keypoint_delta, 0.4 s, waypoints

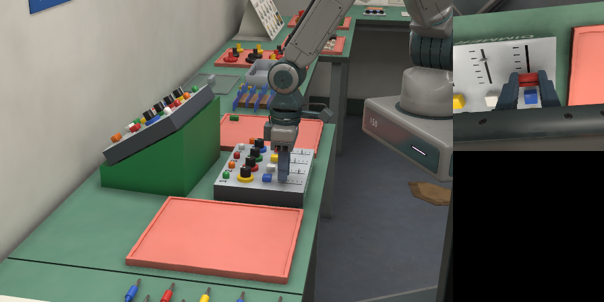R 126 576 1312, 0 100 1, -22 1 -98, 25. Base. Camera 1420, 0 37 93, 100 0 0

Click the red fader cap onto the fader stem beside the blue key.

R500519500495501476506500524 B500500500
